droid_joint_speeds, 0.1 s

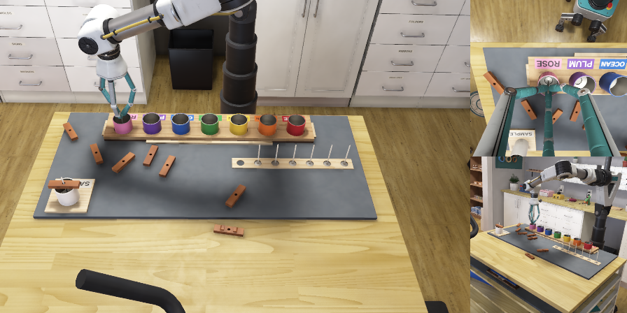R joints 120 71 85 102 -94 -65 -159, -222 -593 952, 0 0 -100, 97 -24 0, 0, tips 0 -7 200, 5 3 200, -5 3 200. Torso joints 458. Base. Camera 334 -1473 1818, -15 67 -72, 97 26 3

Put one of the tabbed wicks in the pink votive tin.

[0.00, 0.00, 0.00, 0.00, 0.00, 0.00, 0.00, 0.99, 0.000, -0.025, -0.001, 0.020, 0.001, 0.000, -0.022, 0.000, -0.001, 0.000, 0.000, 0.000, 0.00]
